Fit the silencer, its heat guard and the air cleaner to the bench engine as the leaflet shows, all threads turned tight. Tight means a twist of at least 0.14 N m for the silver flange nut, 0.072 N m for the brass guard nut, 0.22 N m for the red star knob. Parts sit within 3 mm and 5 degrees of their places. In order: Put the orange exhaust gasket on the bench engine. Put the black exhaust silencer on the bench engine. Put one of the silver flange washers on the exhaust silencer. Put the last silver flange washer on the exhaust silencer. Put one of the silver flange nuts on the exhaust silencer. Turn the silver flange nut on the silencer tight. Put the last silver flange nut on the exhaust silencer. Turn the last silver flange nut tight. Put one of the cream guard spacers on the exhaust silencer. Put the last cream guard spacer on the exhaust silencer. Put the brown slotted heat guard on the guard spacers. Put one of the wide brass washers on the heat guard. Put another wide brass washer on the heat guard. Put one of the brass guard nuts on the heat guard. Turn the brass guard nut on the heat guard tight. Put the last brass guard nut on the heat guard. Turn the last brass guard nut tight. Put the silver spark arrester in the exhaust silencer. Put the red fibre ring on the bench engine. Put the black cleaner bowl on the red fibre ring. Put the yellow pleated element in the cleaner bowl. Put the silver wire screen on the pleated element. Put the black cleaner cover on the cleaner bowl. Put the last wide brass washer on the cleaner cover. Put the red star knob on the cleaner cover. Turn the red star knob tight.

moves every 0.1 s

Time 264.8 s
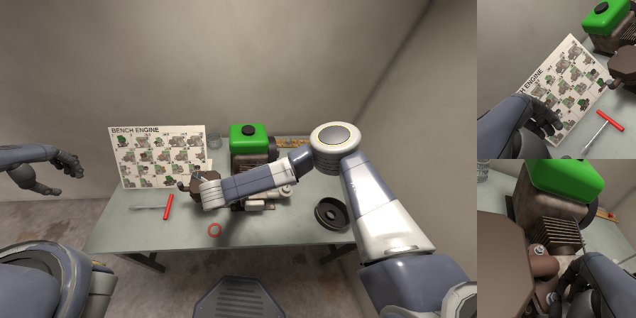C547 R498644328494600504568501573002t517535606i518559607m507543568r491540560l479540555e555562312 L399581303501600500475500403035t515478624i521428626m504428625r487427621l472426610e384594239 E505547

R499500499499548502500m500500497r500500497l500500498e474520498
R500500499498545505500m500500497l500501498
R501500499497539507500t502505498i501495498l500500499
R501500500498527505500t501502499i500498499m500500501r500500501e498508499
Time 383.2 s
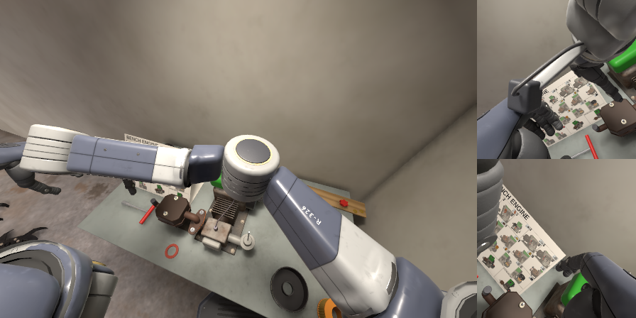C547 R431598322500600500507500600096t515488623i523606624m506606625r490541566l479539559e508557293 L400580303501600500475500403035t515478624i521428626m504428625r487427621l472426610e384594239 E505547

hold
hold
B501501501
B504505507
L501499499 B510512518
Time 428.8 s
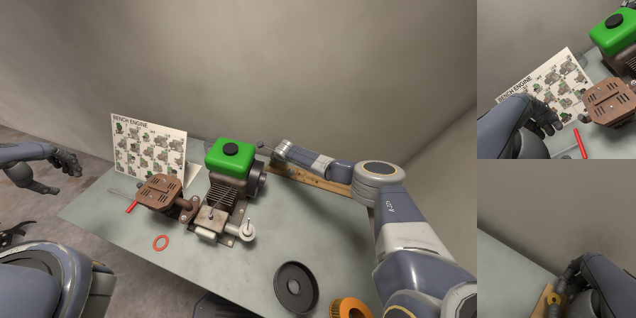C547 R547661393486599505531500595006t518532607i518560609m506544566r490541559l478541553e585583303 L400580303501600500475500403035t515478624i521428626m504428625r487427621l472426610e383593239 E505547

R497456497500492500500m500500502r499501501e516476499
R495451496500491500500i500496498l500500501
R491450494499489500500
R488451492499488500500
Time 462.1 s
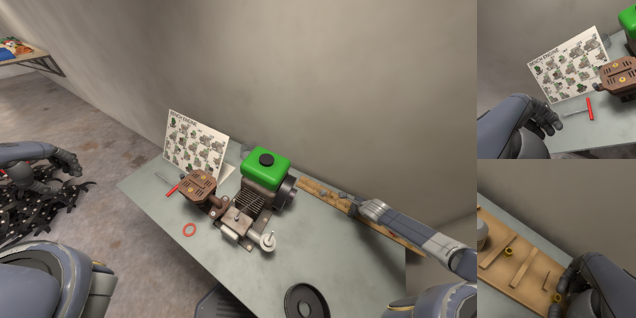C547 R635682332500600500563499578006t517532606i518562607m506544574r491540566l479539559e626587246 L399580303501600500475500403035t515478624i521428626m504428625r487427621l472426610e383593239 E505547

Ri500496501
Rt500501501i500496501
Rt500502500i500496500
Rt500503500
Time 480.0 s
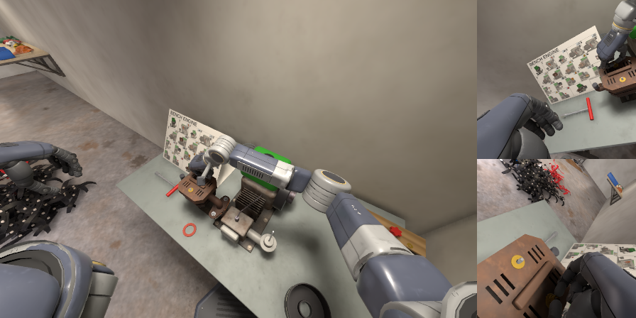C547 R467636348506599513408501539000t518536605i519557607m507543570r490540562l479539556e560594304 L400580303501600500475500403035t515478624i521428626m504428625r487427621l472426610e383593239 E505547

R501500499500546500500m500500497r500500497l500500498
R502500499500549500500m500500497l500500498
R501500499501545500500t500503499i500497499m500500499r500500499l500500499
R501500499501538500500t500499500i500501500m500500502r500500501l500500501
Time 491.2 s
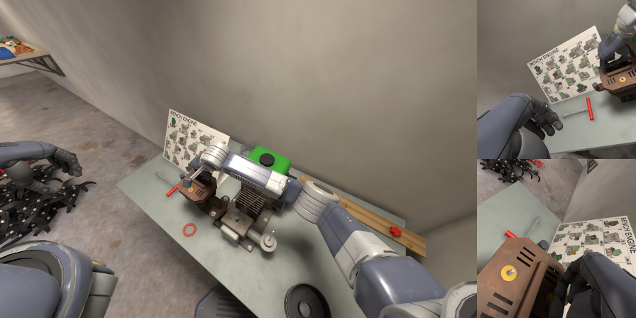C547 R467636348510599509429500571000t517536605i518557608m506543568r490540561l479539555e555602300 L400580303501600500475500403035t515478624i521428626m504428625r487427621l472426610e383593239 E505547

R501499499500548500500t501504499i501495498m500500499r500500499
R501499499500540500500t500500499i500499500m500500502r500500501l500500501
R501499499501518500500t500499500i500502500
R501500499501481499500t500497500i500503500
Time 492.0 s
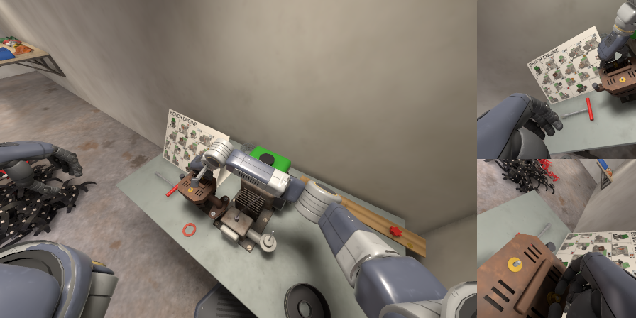C547 R467636348507599512410501543003t517534606i518560609m506543572r490540564l479539558e556602300 L400580303501600500475500403035t515478624i521428626m504428625r487427621l472426610e383593239 E505547

R499499499500455501500i500498500
R500499499500462501500t500503500i500501499e499487507
R501498499500473501500t500500499i501497498
R501499499500494501500t500503498i501493497m500501498r500500497l500500498
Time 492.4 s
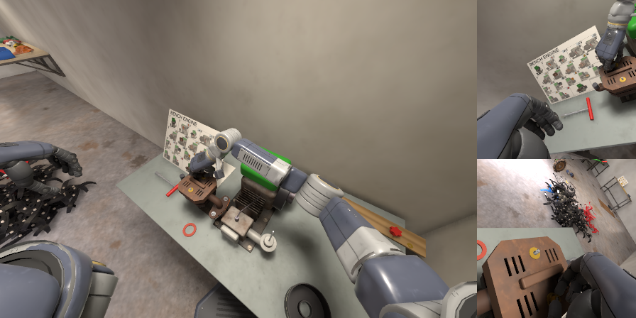C547 R466636348500599514400500497000t517536606i519558608m506543574r490540566l479539559e556597303 L400580303501600500475500403035t515478624i521428626m504428625r487427621l472426610e383593239 E505547

R501499499500519501500t501505496i502491496m500500497l501500497
R502500499500535500500m500500497r500500497
R502499499500541500500t501507497i501492496m500500497r500500497l501501497
R502499499500544500500m500500497r500500497
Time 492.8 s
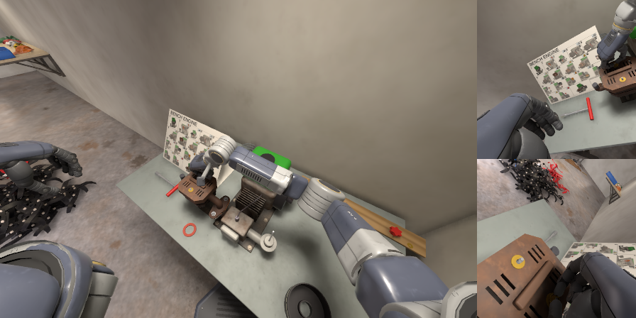C547 R467636348507599512412500548000t518536605i518557608m506543570r490540562l479540556e558600302 L400580303501600500475500403035t515478624i521428626m504428625r487427621l472426610e383593239 E505547

R501500499500547500500t501506497i501492496m500500497r500500497l500500498
R501500499500550500500t501505498i502493497l500500498
R501500499500545500500t500502499i500497499m500501500r500501500l500500499
R501500499501535500500t500499500i500501500m500500502r500500502l500500501
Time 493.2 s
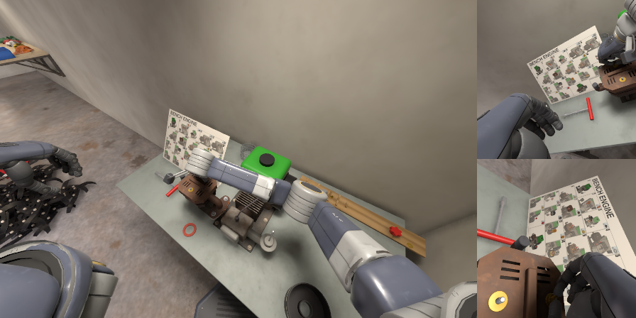C547 R467636348513599505462500593000t517535606i519556608m506544568r490540560l479540554e547601301 L400580303501600500475500403035t515478624i521428626m504428625r487427621l472426610e383593239 E505547

R501500498500504500500t500498500i499503500r500500502
R501500499500468500500t500497501i499504500
R502500499500452500500t500497501i499503500e534502502
R502499499500450500500t500498500
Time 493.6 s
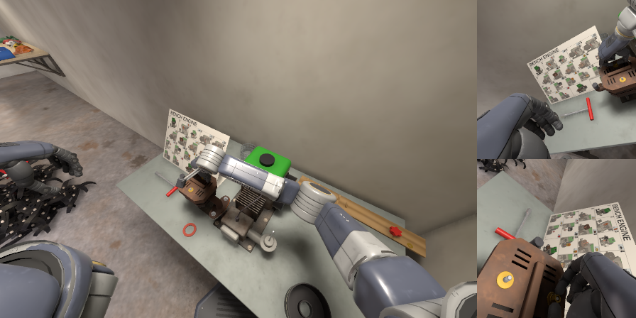C547 R467637348510599510426501567005t517532607i518560608m506543569r490540562l479540555e553602300 L400580303501600500475500403035t515478624i521428626m504428625r487427621l472426610e383593239 E505547

R500498499500452500500t500502500i500499500m500500505r500500504l500499504
R499499499500454501500t501504499i501496499m500500504r500501503
R499499499500457501500t501506498i501493497m500500501r500501500l500500501e502488507
R500498499500467501500t501507497i502492496m500500497r500500497l501501497
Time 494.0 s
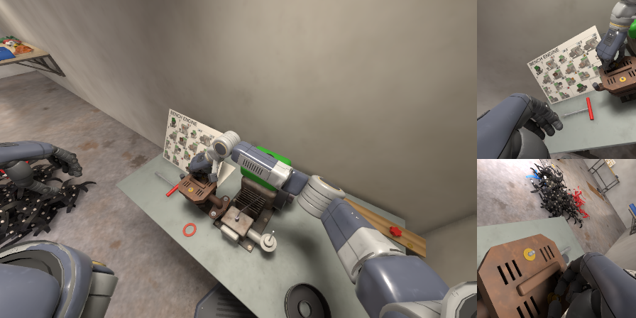C547 R467637348503599514401501513001t518535606i518558608m507543573r490540565l478539559e558598303 L400580303501600500475500403035t515478624i521428626m504428625r487427621l472426610e383593239 E505547

R501498499500480501500r500500497l501501497
R501498499500504501500t500506497i501494497m500500497r500500497l501501498
R501498498500527501500t500506497m500500497r500500497l500501498
R501499498500539500500t500507497i500493497m500500497l500500498e500515491
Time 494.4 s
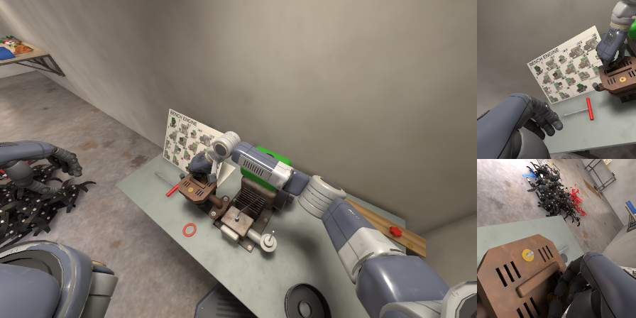C547 R467636348504599514403500524000t518536606i518557608m507543568r491540560l479540555e558598302 L400580303501600500475500403035t515478624i521428626m504428625r487427621l472426610e383593239 E505547

R501499499500543500500i501493496m500500497r499500497l500500498
R501499499500547500500m500500497l500501498
R502499499500550500500
R501499499500548500500t501504498i501495498l500500499
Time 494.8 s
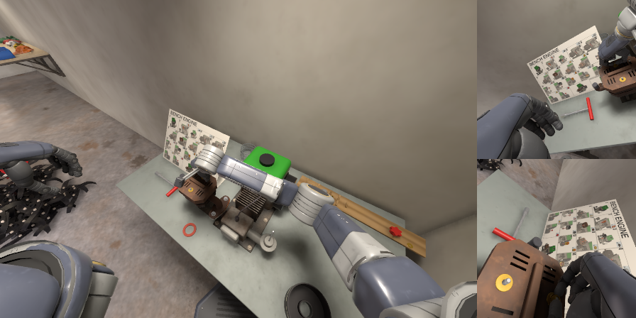C547 R467637348512599507442501582000t518536606i518557608m507543565r490540558l478541552e552603300 L400580303501600500475500403035t515478624i521428626m504428625r487427621l472426610e383593239 E505547

R501499499501541500500t500501500i500499500m500500501r500500501l500499501
R501499499501522500500t500499500i500501500m500500502
R501499499500485500500t500497500i500503500
R501500500500457500500t500496501i499504499
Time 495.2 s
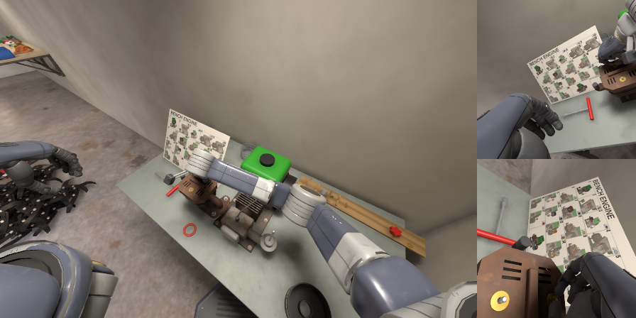C547 R467636348512599507448500585002t517534606i518559608m507543567r490540559l478540553e547603299 L400580303501600500475500403035t515478624i521428626m504428625r487427621l472426610e384593239 E505547

R502500499500450500500
R501499499500451500500t500503500i500497500m500500508r500500507l501499506
R500499499500452500500t500503499i500497500m500500507
R499499499500453501500i500498500e506486508
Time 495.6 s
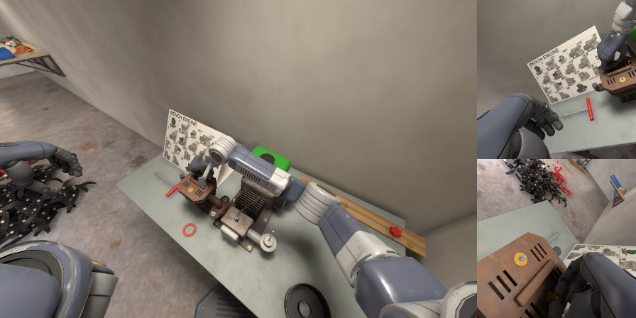C547 R467637348505599513404501528001t517535606i518559608m507543573r490540565l479539559e556603300 L400580303501600500475500403035t515478624i521428626m504428625r487427621l472426610e383593239 E505547

R500498499500461501500t500500499i500499499
R501498499500473501500t501503498i501496498m500500499r500500499l500500499e496488507
R501499499500494501500t501504498m500500497r500500497l500500497
R501499499500518501500i501495498l501500497
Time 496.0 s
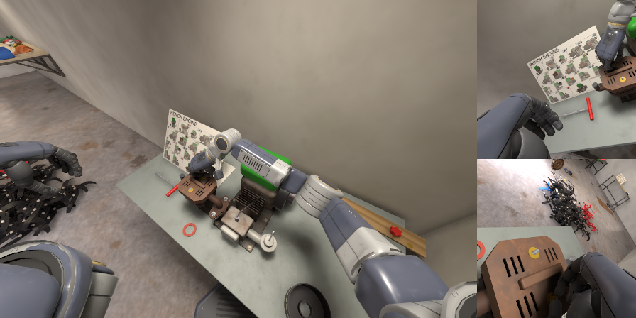C547 R467636348501599514400500504000t518536605i519557607m507543572r490540564l478539557e557598302 L400580303501600500475500403035t515478624i521428626m504428625r487427621l472426610e383593239 E505547

R501499498500534501500t500505499i501495498m500500497r500500497e504511494
R501499498500541500500t500505498i501494497m500500497r500500497l501501498
R501499499500544500500t501506498m500500497l501501498
R501500499500548500500t501506497i501492496m500500497r500500497l500500498
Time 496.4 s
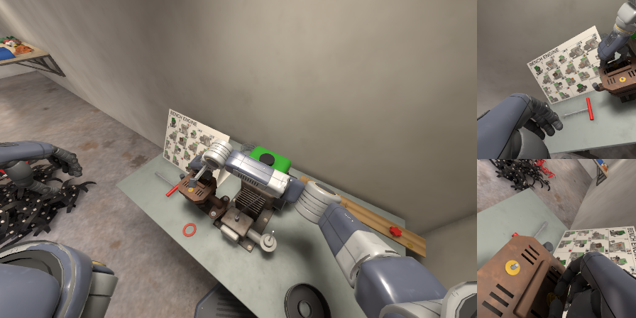C547 R467636348509599511422500562000t517537605i519557608m507543568r490540561l479540555e556602300 L400580303501600500475500403035t515478624i521428626m504428625r487427621l472426610e383593239 E505547

R501500499500550500500i501493497l500500498
R501500499500545500500t500502499i500497499m499500500r500500499l500500499
R501500499501537500500t500499500i500501500m500500502r500500501l500500501
R501500499501522500500t500498500i500503500
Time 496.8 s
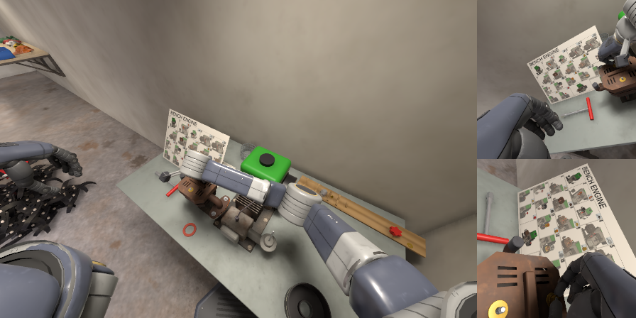C547 R467636347513599504472500596000t517535606i518558608m506543568r490540560l479540554e544602299 L400580303501600500475500403035t515478624i521428626m504428625r487427621l472426610e383593239 E505547

R501499499500508499500t500497501i500504500
Rr500500501
R501500499500500500500t500498500
Rt501500500i500501500m500500501r500500502l501500502
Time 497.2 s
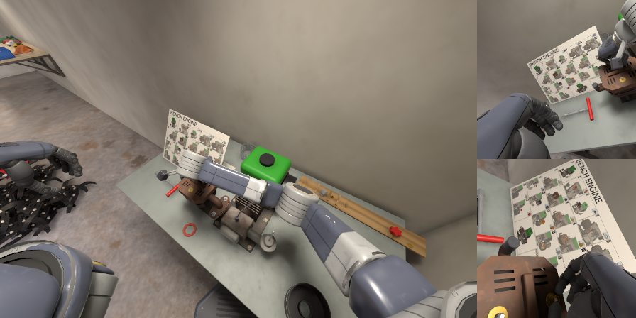C547 R467636348514599504475500597004t517533606i518561608m507543569r490540561l478540555e542601299 L400580303501600500475500403035t515478624i521428626m504428625r487427621l472426610e383593239 E505547

Rt501500500m500500503
Rm500500504r500500502l500500503
R501499499500491500500t500499500m499500504r500500502e508498503
R501499499500470500500r500500502
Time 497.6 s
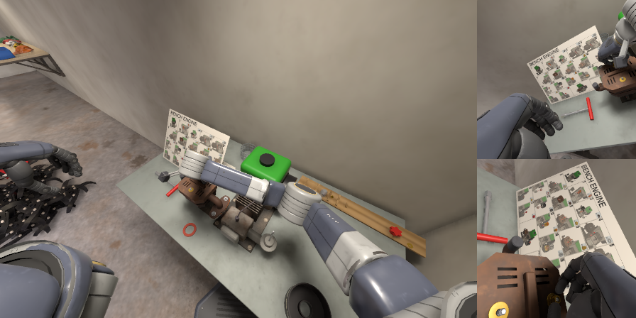C547 R467636348513599505464500593005t518532606i518562608m506543573r490540564l478539558e544601300 L400580303501600500475500403035t515478624i521428626m504428625r487427621l472426610e384593239 E505547

R501499499500454500500r500500502l500500502
R501499499500450500500r500500502
R501499499500451500500t500503500i500496500
R500499499500453501500t500505500i500495500
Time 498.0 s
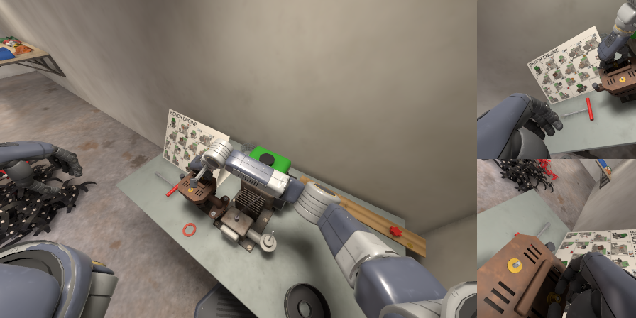C547 R467637348509599512415501552005t518532606i518561608m506543574r490540566l478539560e556602300 L400580303501600500475500403035t515478624i521428626m504428625r487427621l472426610e383593239 E505547

R500499499500455501500i500495500e506488507
R500498499500462501500
R501498500500473501500t500500499i500497498e495489506
R501499499500492501500t500503497i501495496m500500498r500500498l501500498
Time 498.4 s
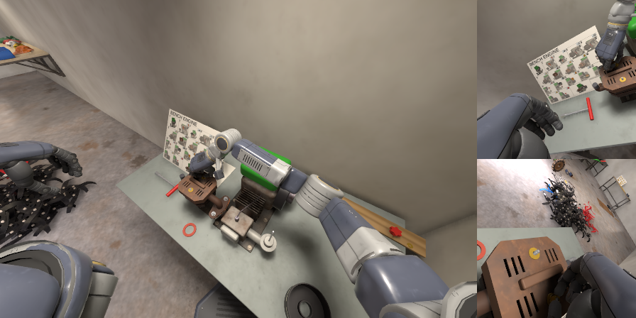C547 R466636348500599514400500498000t518535606i518557608m506543574r490540566l478539560e557598303 L400580303501600500475500403035t515478624i521428626m504428625r487427621l472426610e383593239 E505547

R501499499500516500500t501505496i502493495m501500497r500500497
R502500499500533500500l501500497
R502499499500541500500t501506497i501493497m500500497r500500497
R502499498500544500500m500500497r500500497l501500498
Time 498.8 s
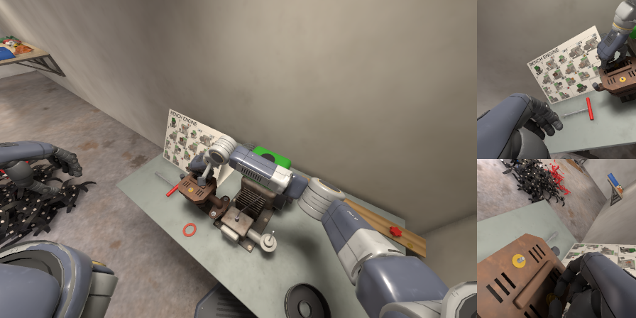C547 R467636348507599512411501546000t518536605i519557607m506543570r490540562l479539557e558600302 L400580303501600500475500403035t515478624i521428626m504428625r487427621l472426610e383593239 E505547

R501499498500547500500m500500497r500500497l500500498
R501500499500550500500t500506498m500500498
R501499499500546500500t500503499i500497499m500500499r500500499
R501499498501537500500t501500500i500501500m500500502r500500502l500500501
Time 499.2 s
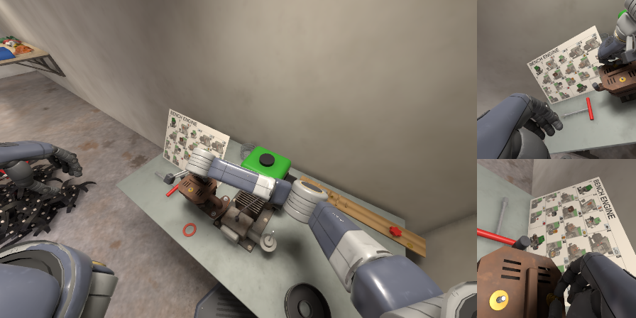C547 R467636348512599506455501589000t517536606i518557608m507543567r490540560l479540555e548601301 L400580303501600500475500403035t515478624i521428626m504428625r487427621l472426610e383593239 E505547

R501500499501507500500t501498500i500502500m500500502r500500502
R501500499500471500500t501496501i500504500
R502500499500453499500i500503500e533502502
R502500499500450500500t500498500i500503500l500500501
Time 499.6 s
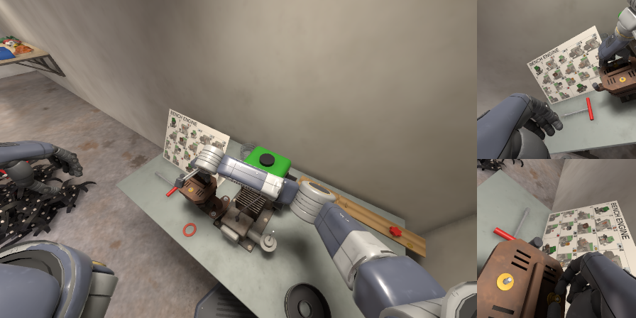C547 R467637348511599509434501575004t518533606i518560608m507543569r491540562l479540556e553602301 L400580303501600500475500403035t515478624i521428626m504428625r487427621l472426610e383593239 E505547

R501499499500451501500t500503500i500498500m500500505r499501504l500499504
R500498499500454501500t500503499i500497499m500500504l500500503
R499498499500456501500t500502500i500498500m500501504e502486508
R499498499500465501500t500503500r500500501
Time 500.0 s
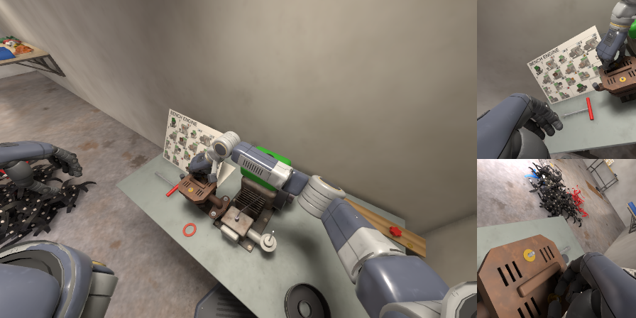C547 R467637348502599514400501509001t518535606i518559608m507543574r490540566l478539559e558598303 L400580303501600500475500403035t515478624i521428626m504428625r487427621l472426610e383593239 E505547

R501498500500478501500t499499500
R501499499500502501500t500502499i501496499m500500499r500500499l501500499
R501500499500525500500t500505497i501494497m500500497r500500497l501500497
R501500498500538500500t500507497i501492496e500516491
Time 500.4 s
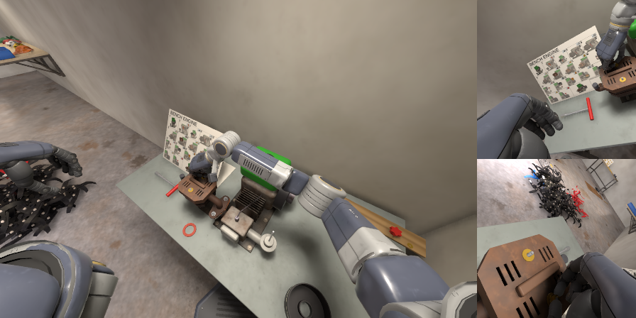C547 R467637348504599513402501522000t518536605i519557608m507544572r490540564l479540558e558598303 L400580303501600500475500403035t515478624i521428626m504428625r487427621l472426610e383593239 E505547

R501499498500543500500m500500497r500500497
R501499498500547500500t501506497m500500497r500500497l501500498
R501499499500550500500i502492496m500500497l501500498
R501499499501549500500t501504498i501495497m500500499l500500499
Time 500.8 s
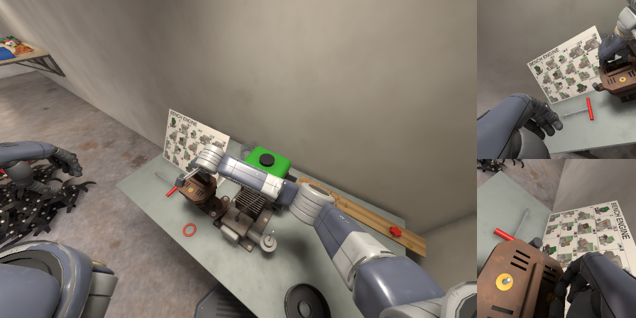C547 R467637348511599507441501581000t517536605i519557608m507544569r490540561l479540555e552603300 L400580303501600500475500403035t515478624i521428626m504428625r487427621l472426610e383593239 E505547

R501499499501542500500t500501500i500499500m500500501r500500501l500500501
R501499498500524500500t499499500i499502500m500500502
R501500499500488499500t500497500i500503500
R501500499500459499500i499503499
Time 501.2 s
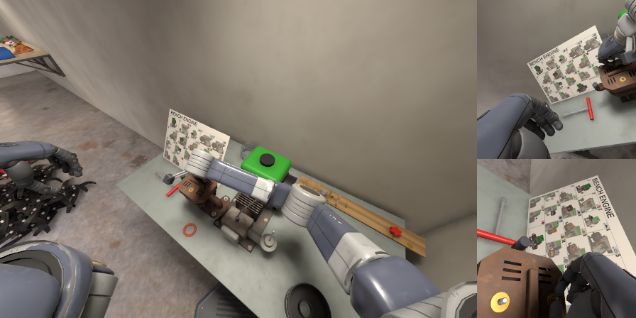C547 R467637348512599507449501586002t517534605i518559608m507544570r490540562l479540556e547603299 L400580303501600500475500403035t515478624i521428626m504428625r487427621l472426610e384593239 E505547

R502500499500451500500
R501499499500451500500t501501501i500498500m499500504r500500504l500499504e524496504
R500499499500452500500t500504501i500496501
R500499499500453501500t500504501l500500503
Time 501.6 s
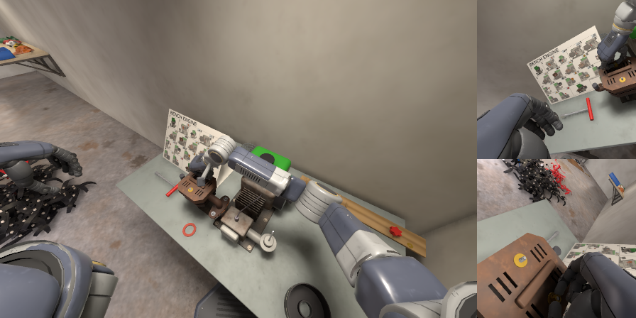C547 R467637348506599513405501530001t517535606i518558608m506544574r490540566l479539560e557602300 L400580303501600500475500403035t515478624i521428626m504428625r487427621l472426610e383593239 E505547

R500498499500460501500t500500499i500500499m500500501e500487507
R501498500500471501500t501502498i501498497m500500499r500500499l500501499
R501499500500491501500t501505496i501495496m500500497r500500497l501500497
R501499499500516501500t501506497i501494497l501500497
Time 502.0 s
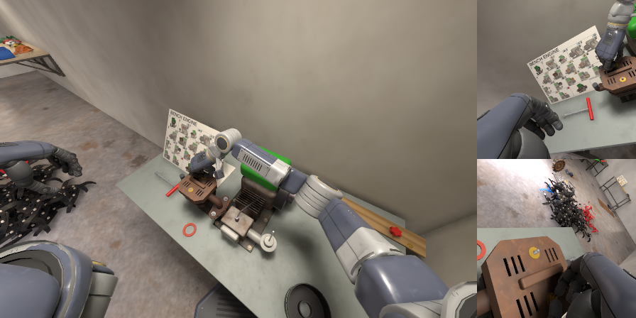C547 R467636348501599514400500503000t518536605i519557607m506544572r490540564l479539558e556598302 L400580303501600500475500403035t515478624i521428626m504428625r487427621l472426610e383593239 E505547

R501499498500534500500t501506498i501494498m500500497r500500497l501501497
R501499498500541500500m500500497r500500497l501500497
R501500498500544500500t501506497i501493497m500500497r500500497l500500498
R501500498500547500500t501507497m500500497r500500497l500500498
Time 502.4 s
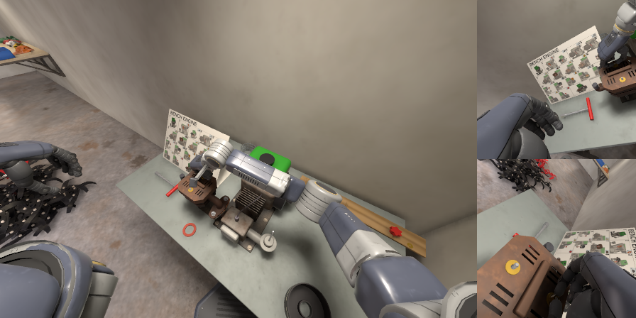C547 R467636348509599511421500561000t518537606i518557607m506544569r490540561l479540555e556601301 L400580303501600500475500403035t515478624i521428626m504428625r487427621l472426610e383593239 E505547

R501500498500550500500t501506497l500500498
R501500499500546500500t500503499i500497499m500500499r500500499l500500499
R501500499501537500500t500499500i501500500m500500502r500500502l500500501
R501500499501507499500t500498500i500502500m500500502r500500502
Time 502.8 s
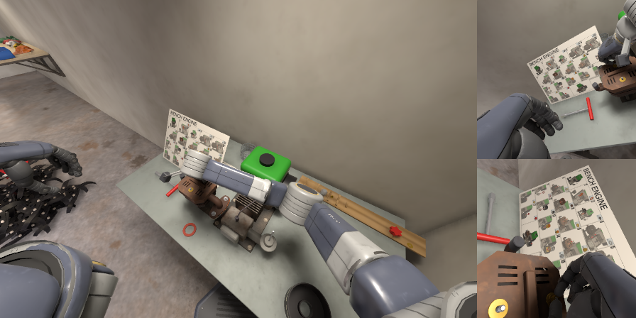C547 R467636347513599505467500595000t517536606i519558608m506544568r490540560l478540554e545602300 L400580303501600500475500403035t515478624i521428626m504428625r487427621l472426610e384593239 E505547

R501500499500471499500t501496501i500504500l501500501
R502500499500453500500e533501503
R502500499500450500500t500498500
R501499499500452500500t500501500i499500500m500500505r500501505l500499505
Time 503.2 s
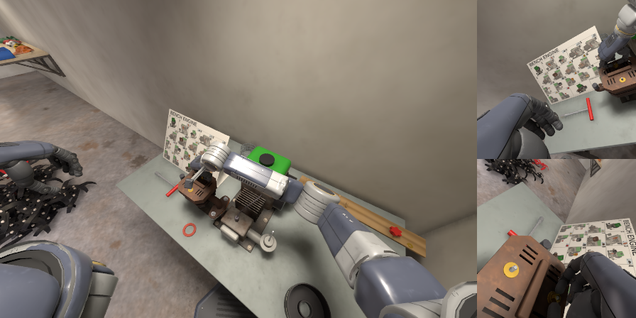C547 R467637347509599511416501554005t518533606i518561608m506544569r490540561l479540555e555602300 L400580303500600500475500403035t515478624i521428626m504428625r487427621l472426610e383593239 E505547

R499498499500454501500t500504499i500497499m500500504r500501504l500499504
R499498499500456501500t500505500i500495500m500500504r500500504l500500504e502488507
R500499499500466501500
R501499499500479501500t500500499i500499499
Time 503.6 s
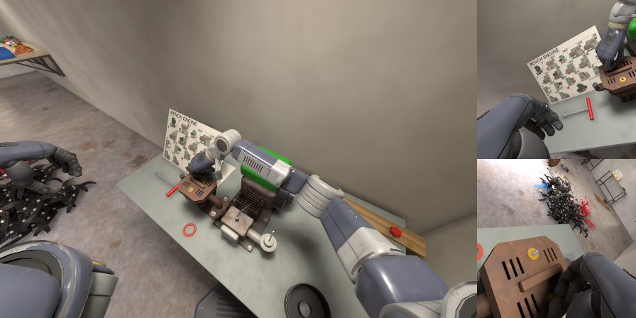C547 R467636348501599514400500504000t518536606i518558608m506543573r491540566l479539559e557598303 L400580303501600500475500403035t515478624i521428626m504428625r487427621l472426610e383593239 E505547

R501499499500502500500t500503497i501497497m500500498r499500498l500500498
R501500499500524500500t500506496i501495496m500500497r500500497
R501500499500537500500m500500497l501500497
R502499499500542500500t501507498i501494498m500500497r500500497l501501497
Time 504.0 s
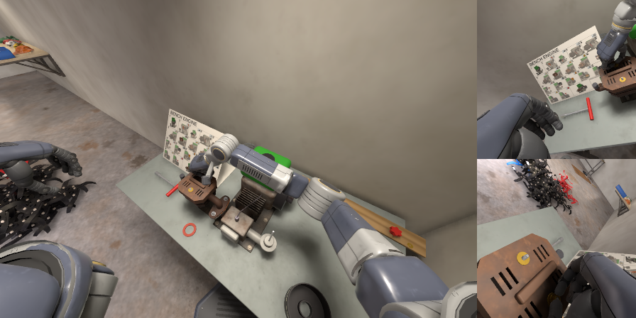C547 R467636348506599513407501537000t517536605i519558607m506543571r491540563l479539557e558600302 L400580303501600500475500403035t515478624i521428626m504428625r487427621l472426610e383593239 E505547

R501499499500545500500m500500497r500500497
R501500499500549500500m500500497l500500498
R501500499500549500500t501505498i501495498l500500499
R501500499500543500500t500501499i500499499m500500501r500500501l500500501
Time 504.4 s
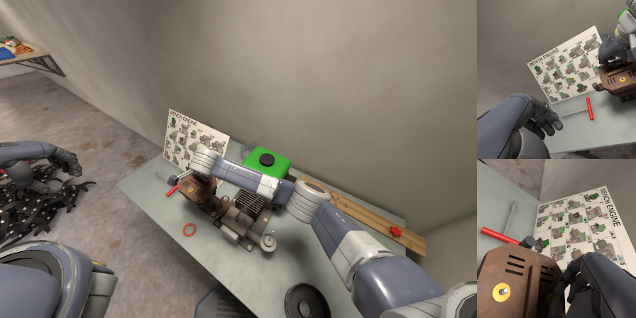C547 R467636348513599506454500589000t518536606i519557607m506543568r491540561l479540555e550601301 L400580303501600500475500403035t515478624i521428626m504428625r487427621l472426610e383593239 E505547

R501500499501528500500t500499500i500501500m500500502
R501500499500492500500t500498500i499503500e506499501
R501500499499461500500t500497500
R503500500500451500500t500498500
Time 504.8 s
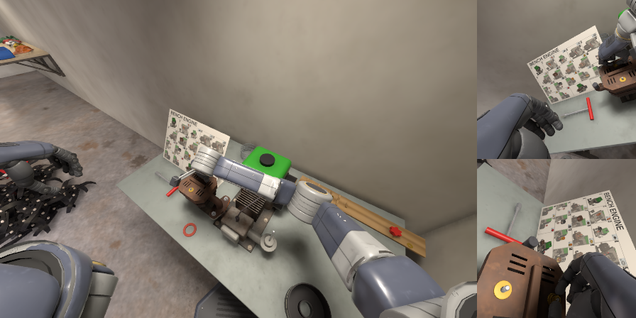C547 R467637348512599507443501582002t517535606i518560607m506543570r491540562l479540556e551601301 L400580303501600500475500403035t515478624i521428626m504428625r487427621l472426610e384593239 E505547

R502500499500451500500t500500501i500499500m500500505r500501504l500499504
R500499499500452500500t500501500i500499500e516492505
R499498499500454501500t501504499i501496499m500500502r499501502l500500501
R500498499500459501500t501507497i501494497m500500497r499500497l500500497e501487507
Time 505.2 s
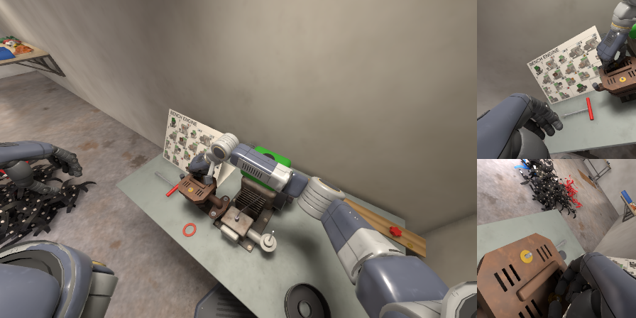C547 R467637348503599514401501516000t518535606i519558607m506543573r490541565l479539559e558599302 L400580303501600500475500403035t515478624i521428626m504428625r487427621l472426610e383593239 E505547

R501498499500470501500t501507497i501493497l501500497
R501498499500487501500t501507497m500500497r500500497l501501497
R501499499500512501500t500506497m500500497r500500497l501501498
R501499499500531501500t500507497i501494497m500500497l500500498
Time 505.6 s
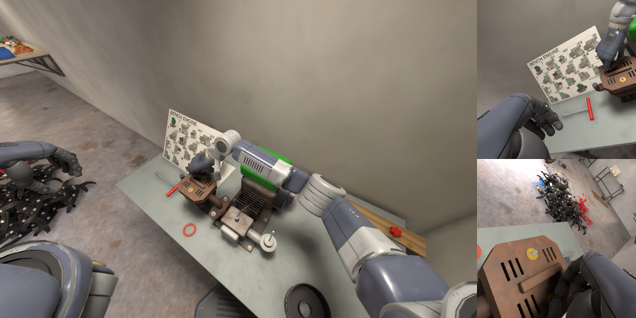C547 R467637348501599514400500507000t518537606i518558607m506543569r490540561l479540555e558597303 L400580303501600500475500403035t515478624i521428626m504428625r487427621l472426610e383593239 E505547

R501499499500540500500m500500497r500501497l500500498e496518490
R501499500500545500500t500507496m500500497r500501497l500500498
R501500500500548500500
R502500500500550500500m500500497l500500498
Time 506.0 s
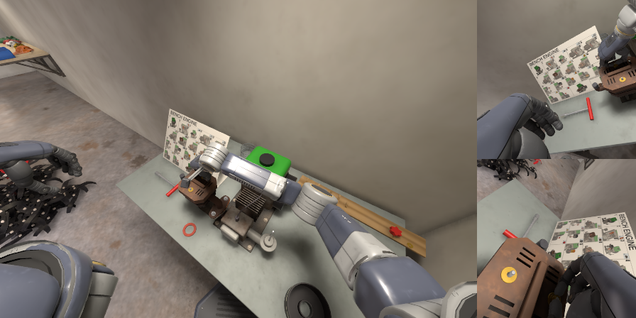C547 R467636348511599509432501573000t518537606i518558607m507543565r490541558l478540553e554603300 L400580303501600500475500403035t515478624i521428626m504428625r487427621l472426610e383593239 E505547

R502499500500547500500t500503498i500497498m500500499l500500499
R502499500501539500500t500499500i500501500m500500501r500500501l500500501
R502499499501525500500t500498500i500502500m500500502
R501499499500511500500t500497500i499504500
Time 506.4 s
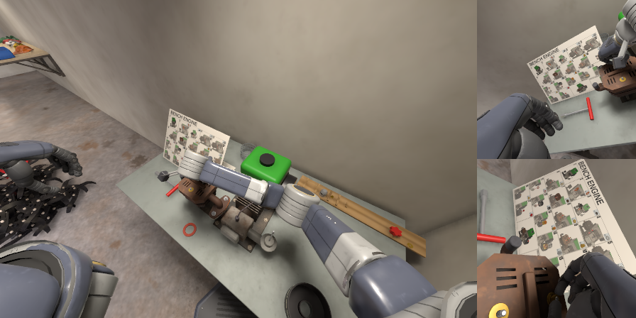C547 R468636347514599504475500597001t518535606i518559607m507543566r490541559l478540553e543602299 L400580303501600500475500403035t515478624i521428626m504428625r487427621l472426610e384593239 E505547

hold
Ri500502500
Rt500499500m500500502r500500501l500500501
Rm500500505r500499503l501499503
